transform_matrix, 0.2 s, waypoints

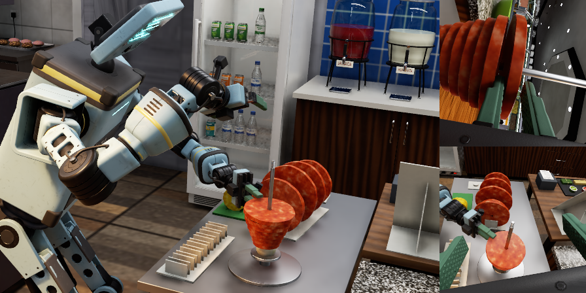R 538 -232 514, 40 81 -43, 90 -26 36, 110. L 591 -33 195, 56 -83 -1, 0 -1 100, 21. Base. Camera 641 -1656 869, -10 95 -30, 99 12 5
right matrix: -0.183 0.897 0.403 0.538 0.527 -0.256 0.810 -0.232 0.830 0.361 -0.426 0.514; gripper: 0.110
left matrix: 0.828 -0.001 0.561 0.591 0.561 -0.010 -0.828 -0.033 0.007 1.000 -0.008 0.195; gripper: 0.021
base: 0.000 0.000 0.000

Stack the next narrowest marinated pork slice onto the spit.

right matrix: -0.184 0.897 0.403 0.538 0.527 -0.257 0.810 -0.232 0.830 0.361 -0.425 0.513
left matrix: 0.828 -0.002 0.561 0.584 0.561 -0.009 -0.828 -0.024 0.007 1.000 -0.007 0.196; gripper: 0.020
